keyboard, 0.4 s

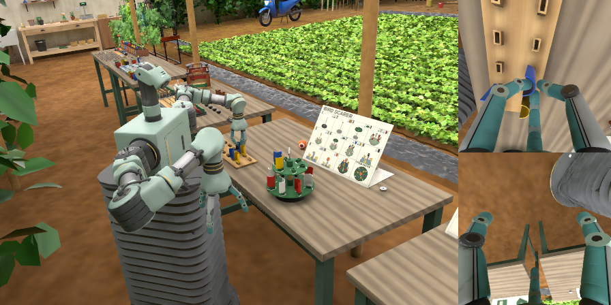R -89 664 998, 1 100 0, 30 0 95, 142, tips 0 -82 147, 71 41 147, -71 41 147. L -13 869 1982, 0 100 0, 39 0 92, 10, tips 0 13 147, 12 -7 147, -11 -7 147. Base. Camera 942, -4 42 91, 100 9 0

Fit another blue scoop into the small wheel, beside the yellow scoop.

L> f1 x10 thumb 0 -5 -1 index -4 2 -1 middle 5 3 -1
